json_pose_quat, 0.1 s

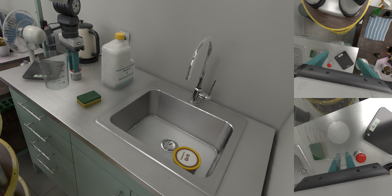R 607 -17 260, 1 -1 -100, 3 100 -1, 20. L 403 153 537, 0 0 -100, 0 100 0, 110. Camera 153 -731 681, 69 46 -56, 62 -77 12
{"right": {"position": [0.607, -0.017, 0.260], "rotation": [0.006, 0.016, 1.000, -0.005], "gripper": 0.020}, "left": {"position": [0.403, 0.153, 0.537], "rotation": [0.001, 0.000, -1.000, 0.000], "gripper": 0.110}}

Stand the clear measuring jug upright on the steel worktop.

{"right": {"position": [0.606, -0.008, 0.235], "rotation": [-0.001, 0.009, 1.000, -0.001], "gripper": 0.000}}
